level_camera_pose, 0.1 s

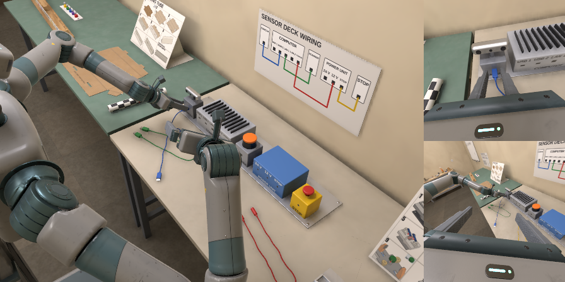R -56 667 763, -28 44 85, 91 40 9, 128. L -139 1025 1356, 62 64 45, 59 0 -81, 36. Base. Camera 1100, 0 68 74, 100 1 0
R486667441472544585591540509128 L465756589562564545559500419036 B500500500

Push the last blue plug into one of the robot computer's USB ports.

L463752586568561540550500414036
